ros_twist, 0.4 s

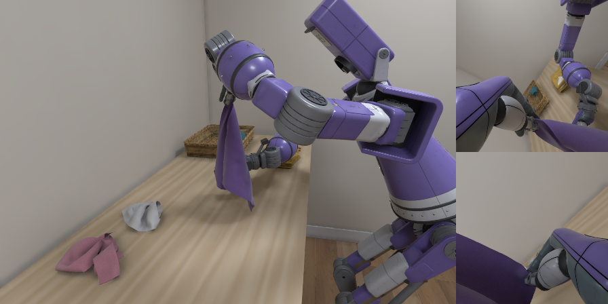R 575 80 941, 37 92 -14, 93 -38 0, 0, tips 13 42 125, 18 50 125, 3 48 126, -12 47 122. L 518 119 1192, 31 -29 -91, 18 95 -24, 0, tips 13 -46 125, 20 -54 126, 3 -50 125, -13 -47 122. Base. Camera 264 1041 1333, 26 -92 -30, -96 -27 -3

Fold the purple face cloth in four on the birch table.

right_twist: {linear: {x: 0.000, y: 0.000, z: 0.000}, angular: {x: 0.00, y: 0.00, z: 0.00}}
right_gripper: {position: 0.000}
right_thumb: {thumb_x: 0.000, thumb_y: 0.000, thumb_z: 0.000}
right_index: {index_x: 0.000, index_y: 0.000, index_z: 0.000}
right_middle: {middle_x: 0.000, middle_y: 0.000, middle_z: 0.000}
right_ring: {ring_x: 0.000, ring_y: 0.000, ring_z: 0.000}
left_twist: {linear: {x: 0.000, y: 0.000, z: 0.000}, angular: {x: 0.00, y: 0.00, z: 0.00}}
left_gripper: {position: 0.000}
left_thumb: {thumb_x: 0.000, thumb_y: 0.000, thumb_z: 0.000}
left_index: {index_x: 0.000, index_y: 0.000, index_z: 0.000}
left_middle: {middle_x: 0.000, middle_y: 0.000, middle_z: 0.000}
left_ring: {ring_x: 0.000, ring_y: 0.000, ring_z: 0.000}
cmd_vel: {linear: {x: 0.000, y: 0.000}, angular: {z: 0.000}}
